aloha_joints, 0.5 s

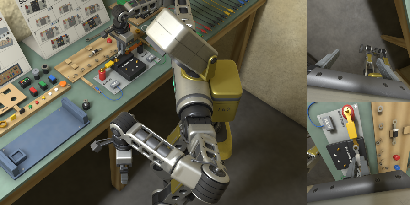R joints 81 95 -82 125 -90 89 -15, 306 -393 956, 0 0 -100, 70 -71 0, 11. L joints 1 115 23 125 -56 93 -139, 293 312 1115, 0 0 -100, 0 -100 0, 110. Torso joints 411. Base. Camera 278 1031 2279, -6 -64 -76, -100 5 4
[0.020, 2.009, 0.394, 2.190, -0.978, 1.623, -2.422, 1.00, 1.420, 1.650, -1.426, 2.174, -1.563, 1.557, -0.255, 0.10, 0.411, 0.000, 0.000, 0.000]

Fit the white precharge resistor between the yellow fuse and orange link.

[0.020, 2.008, 0.393, 2.190, -0.979, 1.623, -2.422, 1.00, 1.387, 1.651, -1.453, 2.174, -1.594, 1.506, -0.257, 0.00, 0.411, 0.000, 0.000, 0.000]
